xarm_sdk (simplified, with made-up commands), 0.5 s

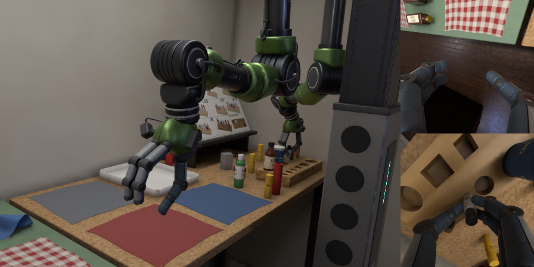R 264 -476 886, 2 5 -100, 56 83 5, 9, tips 0 -12 145, 12 15 146, -12 13 146. L 93 552 1002, 2 52 -86, -3 -86 -52, 60, tips 0 39 145, 12 -38 146, -12 -38 146. Base. Camera -294 959 1226, 58 -80 -19, -80 -60 6
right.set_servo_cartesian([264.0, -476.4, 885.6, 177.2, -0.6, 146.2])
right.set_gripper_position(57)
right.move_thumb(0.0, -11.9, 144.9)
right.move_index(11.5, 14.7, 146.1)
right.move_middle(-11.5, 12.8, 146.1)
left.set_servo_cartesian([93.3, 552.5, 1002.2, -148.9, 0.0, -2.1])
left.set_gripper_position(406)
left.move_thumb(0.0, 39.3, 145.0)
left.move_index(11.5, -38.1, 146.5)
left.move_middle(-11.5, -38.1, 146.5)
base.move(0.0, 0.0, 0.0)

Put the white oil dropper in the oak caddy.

right.set_servo_cartesian([263.8, -476.1, 885.2, 177.2, -0.7, 146.2])
right.set_gripper_position(187)
right.move_thumb(0.0, -23.0, 145.2)
right.move_index(11.5, 24.0, 146.5)
right.move_middle(-11.5, 22.1, 146.3)
left.set_servo_cartesian([93.5, 552.3, 1002.4, -148.9, -0.1, -2.1])
left.set_gripper_position(409)
left.move_thumb(0.0, 39.5, 145.0)
left.move_index(11.5, -37.9, 146.5)
left.move_middle(-11.5, -37.9, 146.5)
base.move(0.2, 0.1, 0.0)
